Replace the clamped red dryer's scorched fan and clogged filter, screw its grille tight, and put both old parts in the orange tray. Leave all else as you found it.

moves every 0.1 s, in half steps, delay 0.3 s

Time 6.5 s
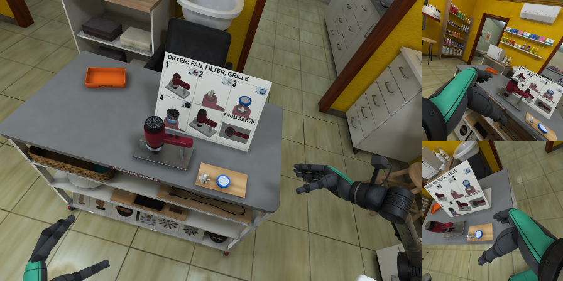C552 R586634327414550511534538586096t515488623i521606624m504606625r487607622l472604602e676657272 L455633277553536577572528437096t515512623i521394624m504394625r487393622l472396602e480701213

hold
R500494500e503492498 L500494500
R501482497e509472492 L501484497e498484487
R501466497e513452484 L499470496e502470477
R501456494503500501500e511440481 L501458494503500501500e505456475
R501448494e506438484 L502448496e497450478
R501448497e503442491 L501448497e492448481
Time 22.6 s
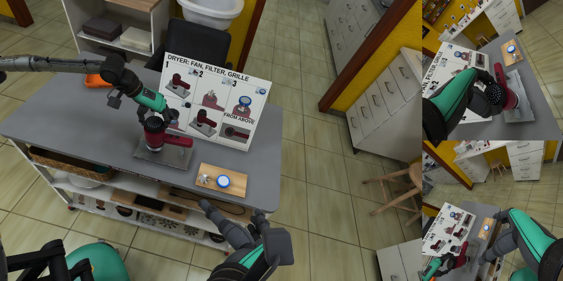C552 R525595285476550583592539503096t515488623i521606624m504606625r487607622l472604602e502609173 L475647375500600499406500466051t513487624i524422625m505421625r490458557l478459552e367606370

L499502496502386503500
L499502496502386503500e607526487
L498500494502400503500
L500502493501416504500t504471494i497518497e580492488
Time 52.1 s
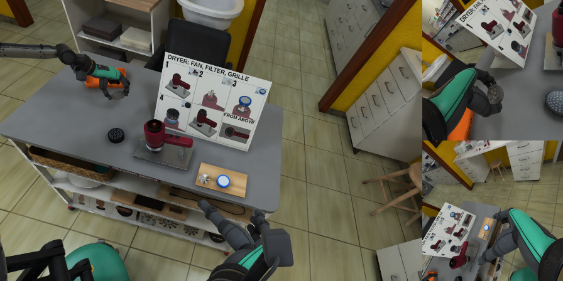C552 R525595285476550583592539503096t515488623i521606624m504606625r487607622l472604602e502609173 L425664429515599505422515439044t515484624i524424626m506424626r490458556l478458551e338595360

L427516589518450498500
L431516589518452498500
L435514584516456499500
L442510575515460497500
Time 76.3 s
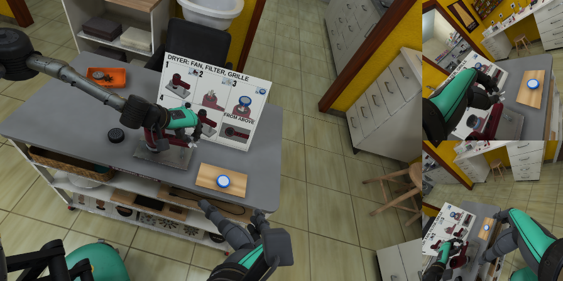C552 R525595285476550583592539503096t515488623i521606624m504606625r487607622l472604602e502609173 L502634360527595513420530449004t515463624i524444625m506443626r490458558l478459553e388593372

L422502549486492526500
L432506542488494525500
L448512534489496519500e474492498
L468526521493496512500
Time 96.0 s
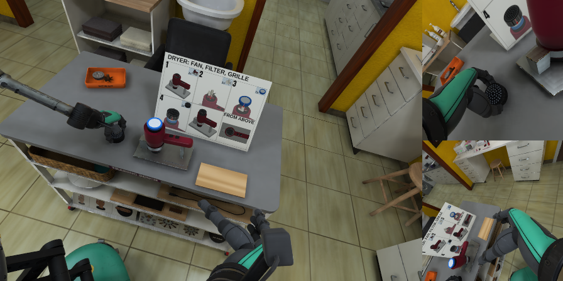C552 R525595285476550583592539503096t515488623i521606624m504606625r487607622l472604602e502609173 L435683388500600500470500405052t516488624i524421625m506421625r490460562l479461556e349598366

L540402502510468486500r500499497l500499498
L549392501511462483500
L552386502512460482500
L554384502512458482500i499508499r499499499l500499499
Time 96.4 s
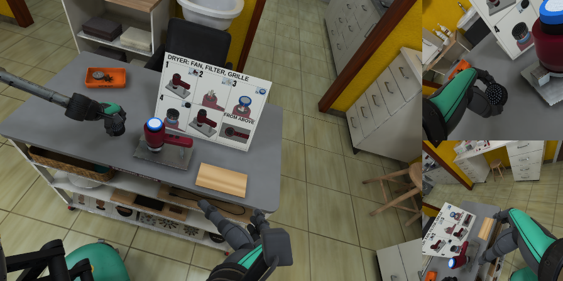C552 R525595285476550583592538503096t515488623i521606624m504606625r487607622l472604602e502609173 L440664389507600505484506401052t515488625i524421625m506421625r490460559l479460553e350597366

L554384502512456482500e579484522
L554402495507454486500
L553430486502450492500r500499499l500499499
L552464477492446498500e622472503
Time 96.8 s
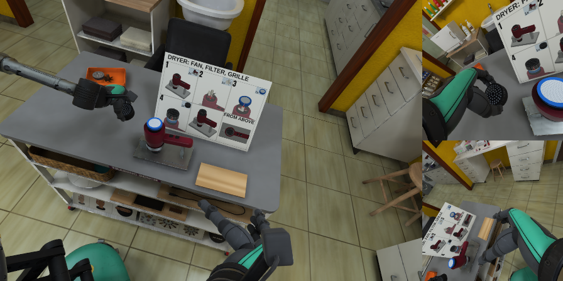C552 R525595285476550583592538503096t515488623i521606624m504606625r487607622l472604602e502609173 L450643389516598515511513402052t515488625i524421625m506421625r490459557l478459552e363595371

L549486472483444504500e615438493
Re500502500 L543494471481444508500e608416479
L539496472481444508500e599422468
L538496475483446507500e593442463
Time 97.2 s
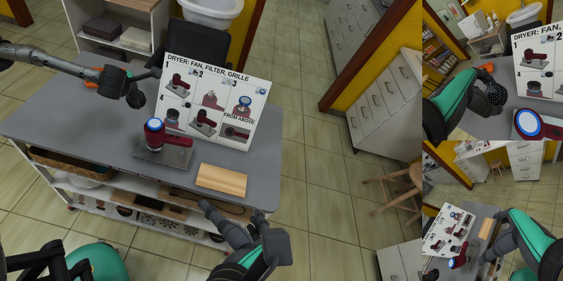C552 R525595285476550583592538503096t515488623i521606624m504606625r487607622l472604602e502609173 L461631386514597519547510412052t515488625i524421625m506421625r490458556l478458551e386588372

L534502475483450507500e582458460
L531502477483454504500e571472463
L525506483485460503500e554488469
L518516488489472502500e539496476
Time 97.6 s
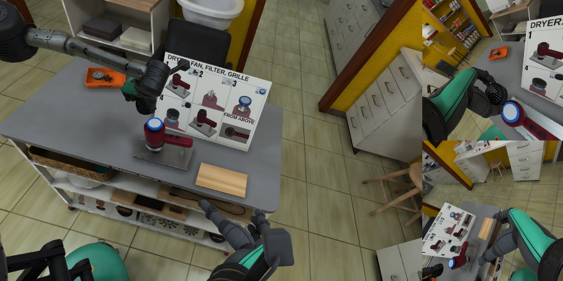C552 R525595285476550583592538503096t515488623i521606624m504606625r487607622l472604602e502609173 L470631379502600508581503441052t515488625i524421625m506421625r490458556l478458551e406575364

L511530491494486502500e525496483
L506536494e515498490
L501534497
L499524498
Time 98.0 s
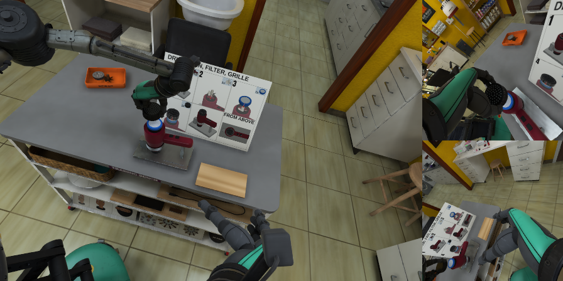C552 R525595285476550583592539503096t515488623i521606624m504606625r487607622l472604602e502609173 L474633376500600500591500459052t515488625i524421625m506421625r490458556l478458551e415573359

L500510500
L500502500
hold
hold
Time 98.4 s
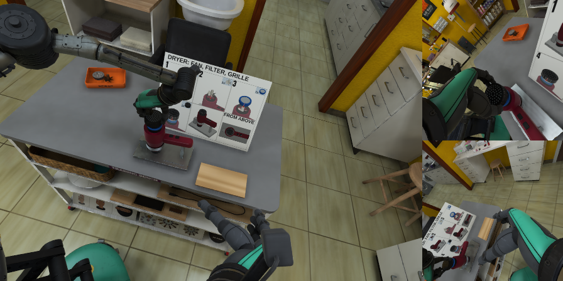C552 R525595285476550583592539503096t515488623i521606624m504606625r487607622l472604602e502609173 L474639376500600500592500460052t515488625i524421625m506421625r490458556l478458551e417574358

L500500500
L501504502
L501506502
L500508500
L500510500
L500510500
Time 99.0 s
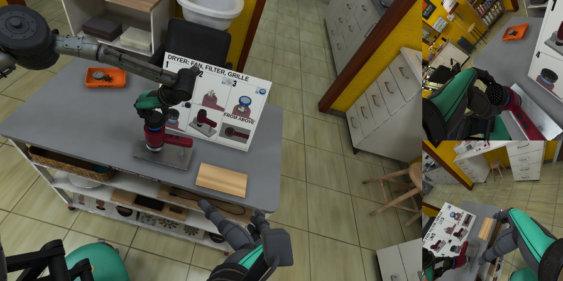C552 R525595285476550583592539503096t515488623i521606624m504606625r487607622l472604602e502609173 L475640376500600500591500460052t515488625i524421625m506421625r490458556l478458551e417574358

L500512500
L500512500
L498512501
L498510501
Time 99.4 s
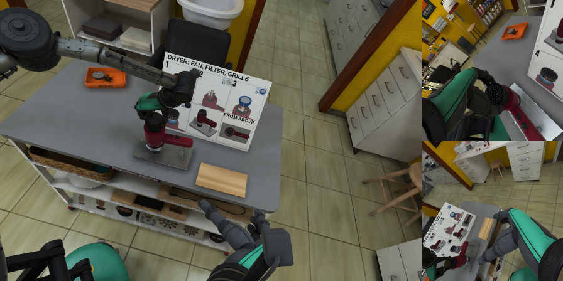C552 R525595285476550583592539503096t515488623i521606624m504606625r487607622l472604602e502609173 L475642376500600500591500460052t515488625i524421625m506421625r490458556l478458551e417575359

L500508500
L499506498
hold
hold
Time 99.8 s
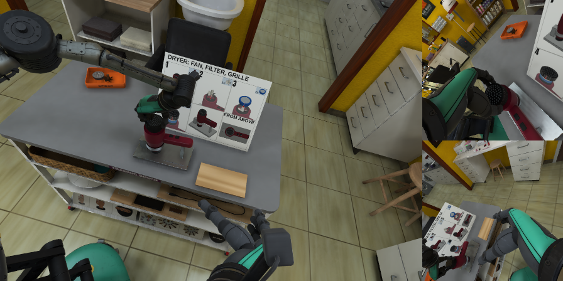C552 R525595285476550583592539503096t515488623i521606624m504606625r487607622l472604602e502609173 L475645376500600500591500460052t515488625i524421625m506421626r490458556l478458551e417577359

L500502500500510500500
L500502500500522500500
L500502500500536500500
L500502500500554500500e475480509
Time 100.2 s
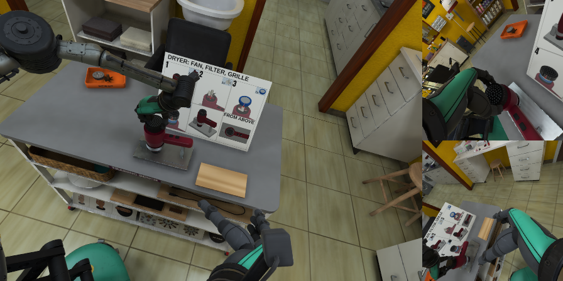C552 R525595285476550583592539503096t515488623i521606624m504606625r487607622l472604602e502609173 L475645376500600500591500459052t515488625i524421625m506421626r490458556l478458551e417576359

L500502500500578500500
L500502500500598500500
L500504500498608501500
L499504498498610501500
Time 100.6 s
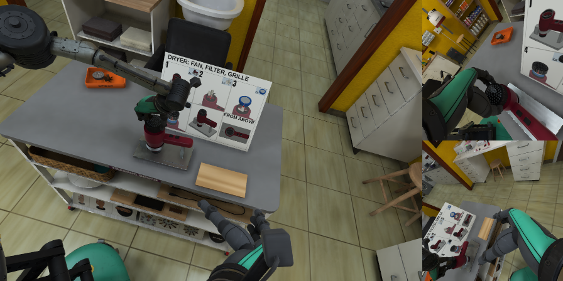C552 R525595285476550583592539503096t515488623i521606624m504606625r487607622l472604602e502609173 L475645376501600500574500432052t515488625i524421625m506421626r490458556l478458551e411573361

L499504498500610500500e406516531
L499502498500610500500e396536531
L499502498499610498500
L499502498499610498500
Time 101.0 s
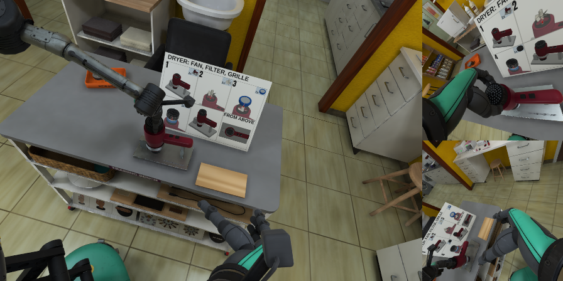C552 R525595284476550583592539503096t515488623i521606624m504606625r487607622l472604602e502609173 L475645376500600499505499400052t515488625i524421625m506421626r490458556l478458551e393572368

L499502498499606498500
L497502499499602498500e432522499
L497504499497594499500
L497502499497586499500
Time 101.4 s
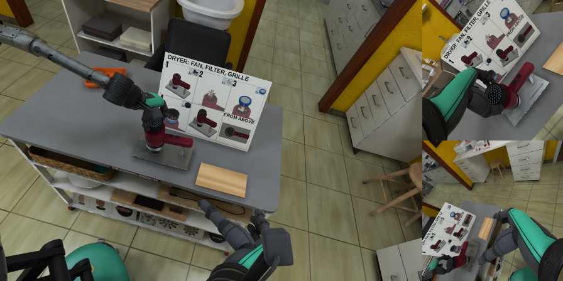C552 R525595285476550583592539503096t515488623i521606624m504606625r487607622l472604602e502609173 L475645376499600500425500434052t515488625i524421625m506421626r490458556l478458551e373580371

L497502499497582499500
L497502499499582498500e506526506
Re499500498 L497502499499584498500e521538506
L498502501497590499500
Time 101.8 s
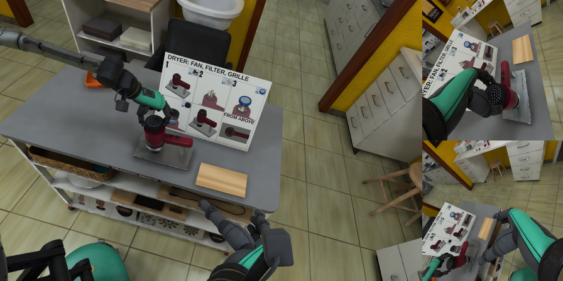C552 R525595285476550583592539503096t515488623i521606624m504606625r487607622l472604602e502609173 L475645375499600500401499486052t515488625i524421625m506421626r490458556l478458551e368583371

L498502501497600502500
L497500499498608501500
L496500501497610499500
L496500501496610501500
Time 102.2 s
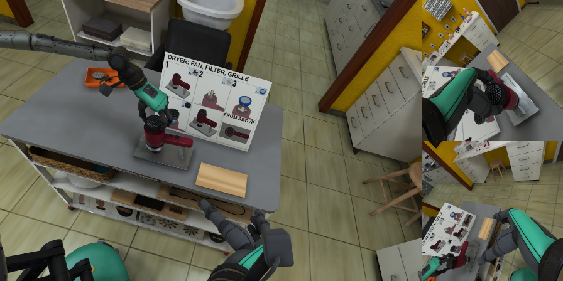C552 R525595284476550583592538503096t515488623i521606624m504606625r487607622l472604602e502609173 L475645375500600501417499556052t515487625i524421625m506421626r490458556l478458551e376589372

L497500499498610501500
L497500499500586500500e593500477
L497498499498544501500
hold
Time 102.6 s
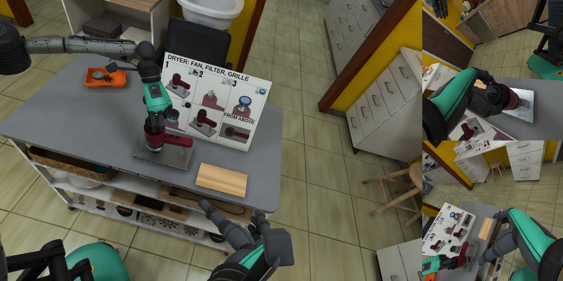C552 R525595285476550583592539503096t515488623i521606624m504606625r487607622l472604602e502609173 L474645375500600500473500596052t514487625i524421625m506420626r490458556l478458551e397592370

hold
hold
Lt501491499i500504500m500505499
L497500499500496500500t501500500i501500500m500501500
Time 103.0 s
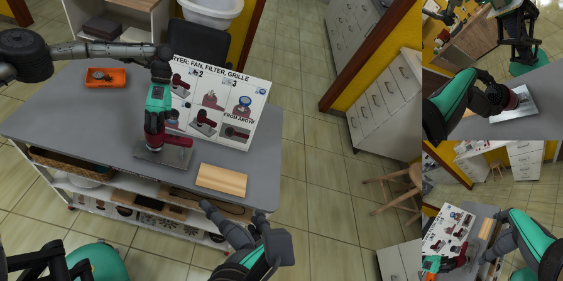C552 R525595285476550583592539503096t515488623i521606624m504606625r487607622l472604602e502609173 L474646375500600499502501600052t514488625i524421625m506421626r490458556l478458551e404592368

L497500499500494500500t500501500i500499500m500499500
L498500501500486500500t501501500i500498500m500498500
L500500500500464500500t501501500i499498500m500498500
L500500500502438499500t501502500i500497500m500497500
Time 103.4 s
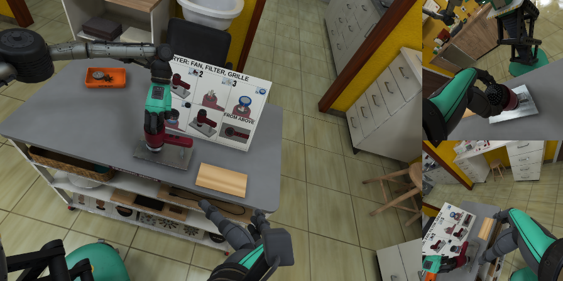C552 R525595285476550583592539503096t515488623i521606624m504606625r487607622l472604602e502609173 L474646375500600500500500600055t513490624i524420625m506420626r490458556l478458551e403592368

L500498500502414499500t501504500i500496500m500497500e411492521
L500498500500398500500t500502500m500497500r500501502l500501501
L500498500500390500500r500502503l500500502
L500498500502390499500t500499500r500501506l501502505
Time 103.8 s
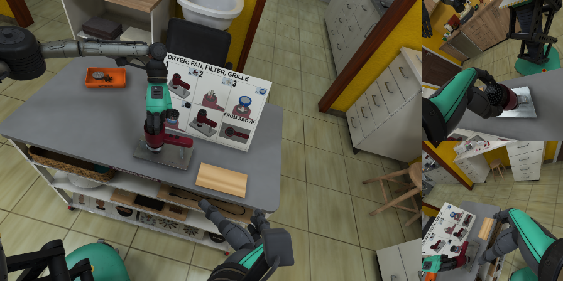C552 R525595285476550583592539503096t515488623i521606624m504606625r487607622l472604602e502609173 L474646376500600501469499595059t514491624i524417625m506417626r490458556l478458551e391591371

L501498497501398497500r500501505l500501503e421486497
L502498496501408497500m501500499r500500503l501502505
L502498499501412497500r500500502
L502500499501414497500r500500502l501501503
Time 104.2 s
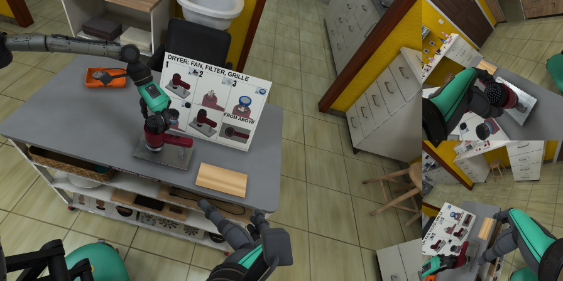C552 R525595285476550583592539503096t515488623i521606624m504606625r487607622l472604602e502609173 L474646376498600501411498546063t514493624i524415625m506415626r490459561l478459555e372589372

L502498499502414499500r500500502
L502498499502412499500r500500502l500500501
L501498502502408499500l500500501
L501498502503402501500r500500501
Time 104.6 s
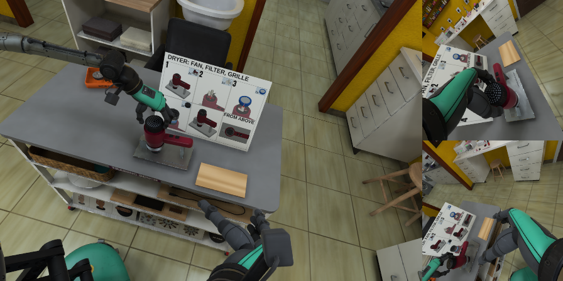C552 R525595285476550583592539503096t515488623i521606624m504606625r487607622l472604602e502609173 L474646375500600499401500483062t515492624i524415625m507415625r490460564l479461558e367588371

L502498499501396502500
L502500499501392502500
L500500500502390503500e605482493
L500500500502390503500e607478484
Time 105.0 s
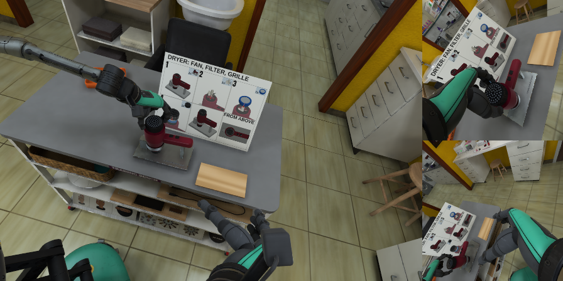C552 R525595285476550583592538503096t515488623i521606624m504606625r487607622l472604602e502609173 L474646376500600499434500424062t515492624i524415625m507415625r490460566l479461560e376586372

L500498500502390503500
L499498498502390503500e599498473
L498500497501390504500e591484466
Re499500498 L498498497499390503500e585464458
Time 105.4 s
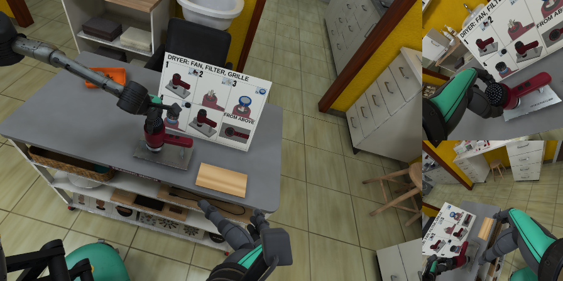C552 R525595285476550583592539503096t515488623i521606624m504606625r487607622l472604602e502609173 L475646376501600499518499402062t515492624i524415625m507415625r490460566l479461560e396584369

L499498498501390502500e577466454
L500496500501418502500e552480466
L500496500499462503500
hold
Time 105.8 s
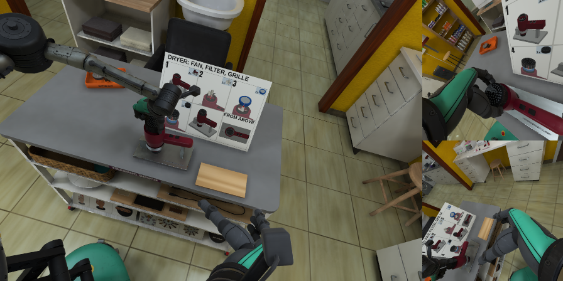C552 R525595285476550583592539503096t515488623i521606624m504606625r487607622l472604602e502609173 L474646376501600500578499437062t515492624i524415625m507415625r490460566l479461560e414579362

L499498498500500500500
L499500498
Li500501500
Lt500494500i500506500m500506500
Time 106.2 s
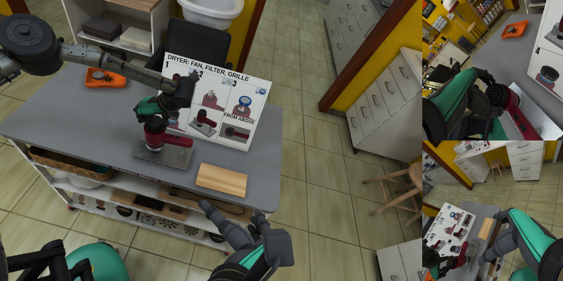C552 R525595285476550583592539503096t515488623i521606624m504606625r487607622l472604602e502609174 L474646376499600500592501460062t515492624i524415625m507415625r490460566l479461560e417578360

Lt500488500i500512500m500512500
Lt500494500i500512500m500512500
Lt501500500i499500500m500504500
Lt501492499i499502499m500501499r500500499l500500499
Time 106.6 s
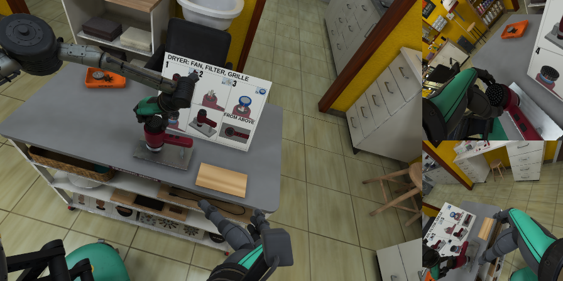C552 R525595285476550583592539503096t515488623i521606624m504606625r487607622l472604602e502609174 L474646376500600500592500460057t515490624i524419625m507418625r490460566l479461560e417578360

Lt501483499i499505499m500503499r500500497l501500497
Lt501479498i499508499m500505498
Lt501481498m499506498r500500497l501499497
L498500501499528498500t501481497i499510499m499509498r500500497l501500497
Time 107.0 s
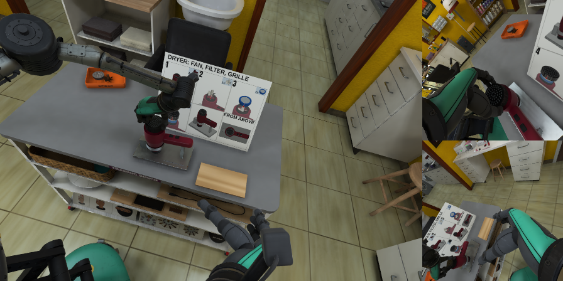C552 R525595285476550583592538503096t515488623i521606624m504606625r487607622l472604602e502609174 L474646376500600500592500460054t515490624i524421625m507422625r490460565l479461559e417578360

L498500501499570498500l500500498
L498500501500596500500r500500497l500500498e447470521
L500500500500604500500t501481498l500500498
L500500500498606501500m501508499r500499497l500499498e427476524
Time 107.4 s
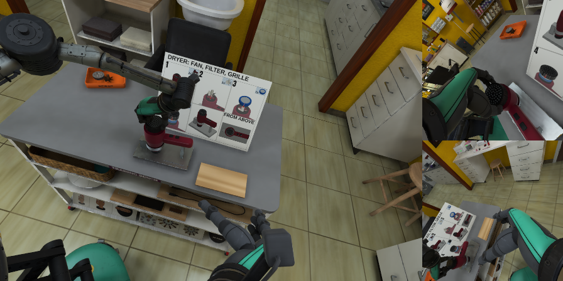C552 R525595285476550583592539503096t515488623i521606624m504606625r487607622l472604602e502609174 L475646376500600500585500447052t515488624i524421625m506421625r490460561l479461555e413577361

L500500500498608501500
L499500498499608498500e403514531
L499500498499606498500r499499499l500499499
L499500498497606499500
